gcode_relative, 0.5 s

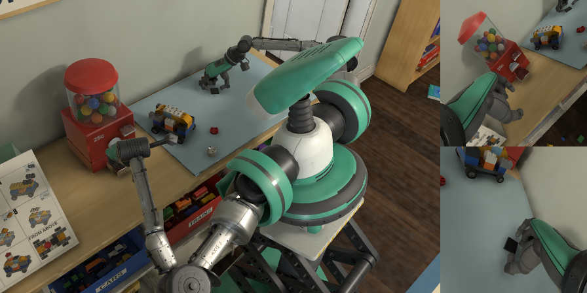R 589 -242 15, 0 0 -100, 64 77 0, 26, tips 16 18 106, 16 76 107, 6 43 74, -10 40 66, -22 39 60. L 393 334 178, 0 -1 -100, -93 38 0, 29, tips 15 -17 124, 15 -77 125, 6 -44 74, -10 -41 66, -22 -39 60. Base. Camera -280 829 1140, 42 -55 -72, -75 -66 6

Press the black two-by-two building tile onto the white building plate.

T1 G91 G1 X0.3 Y0.1 Z-12.6 A0.0 B0.0 C0.0 S18.4
T1 M100 (thumb) 0.9 3.2 0.0
T1 M100 (index) 1.2 -4.4 0.0
T2 G91 G1 X0.0 Y0.0 Z0.0 A0.0 B0.0 C0.0 S29.2
